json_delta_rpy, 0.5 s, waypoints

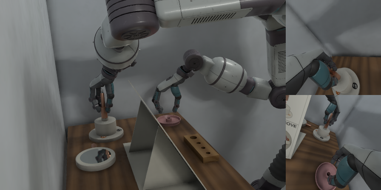R 472 -260 68, 1 0 -100, 100 -7 1, 44, tips 21 26 153, 34 90 155, 9 90 154. L 731 -112 130, 0 0 -100, -88 48 0, 21, tips 21 -37 153, 34 -79 155, 9 -77 155. Base. Camera 386 1074 551, 14 -95 -29, -99 -13 -6

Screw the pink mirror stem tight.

{"right": {"position": {"x": 0.2, "y": -0.1, "z": 0.2}, "thumb": {"thumb_x": 0.1, "thumb_y": -0.2, "thumb_z": 0.0}, "index": {"index_x": 0.0, "index_y": 0.6, "index_z": 0.0}, "middle": {"middle_x": 0.0, "middle_y": 0.1, "middle_z": 0.0}}, "left": {"position": {"x": -1.1, "y": -1.6, "z": 0.6}, "rotation": {"roll": 0.5, "pitch": 0.0, "yaw": 54.5}, "grip": 0.25, "thumb": {"thumb_x": 0.5, "thumb_y": 3.8, "thumb_z": 0.0}, "index": {"index_x": -0.8, "index_y": -3.8, "index_z": -0.3}, "middle": {"middle_x": 0.0, "middle_y": -6.2, "middle_z": -0.9}}, "base": {"forward": 0.1, "left": -0.1, "turn_left": 0.0}}
